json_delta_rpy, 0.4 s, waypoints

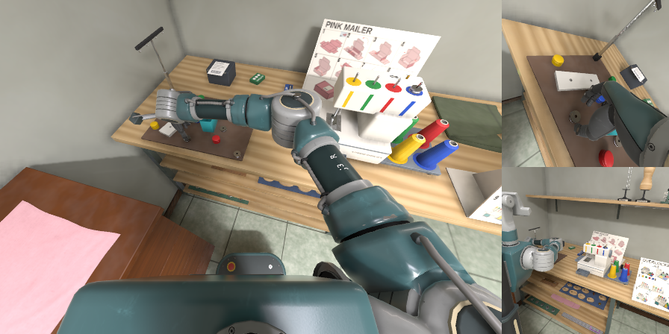R 581 261 51, 1 1 -100, 94 33 1, 47, tips 15 16 125, 24 77 125, 6 78 126, -10 40 66, -21 39 60. Base. Head 0 59. Camera 122 0 542, 51 0 -86, 0 -100 0

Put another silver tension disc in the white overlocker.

{"arm": {"position": {"x": -3.1, "y": -1.4, "z": -20.8}, "rotation": {"roll": -0.5, "pitch": 0.1, "yaw": 0.0}, "grip": 0.36, "thumb": {"thumb_x": 0.0, "thumb_y": 5.0, "thumb_z": 0.0}, "index": {"index_x": 0.0, "index_y": -5.9, "index_z": 0.0}, "middle": {"middle_x": 0.0, "middle_y": -7.2, "middle_z": 0.0}, "ring": {"ring_x": 0.0, "ring_y": 0.0, "ring_z": -0.5}, "little": {"little_x": 0.2, "little_y": 0.0, "little_z": 0.1}}, "base": {"forward": -0.1, "left": 0.0, "turn_left": 0.0}}
